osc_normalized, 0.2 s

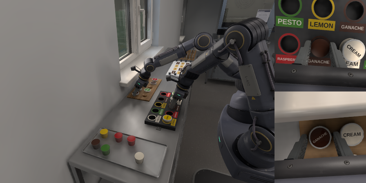R 700 -130 29, 42 0 -91, 1 -100 0, 53. L 440 -46 41, 34 0 -94, 0 -100 0, 37. Base. Camera 335 729 556, 33 -81 -49, -93 -37 -3

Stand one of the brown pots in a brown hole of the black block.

[0.002, 0.004, -0.010, 0.000, 0.000, 0.000, 0.03, 0.001, 0.001, -0.009, 0.000, 0.000, 0.000, 0.37, 0.000, 0.000, 0.000]
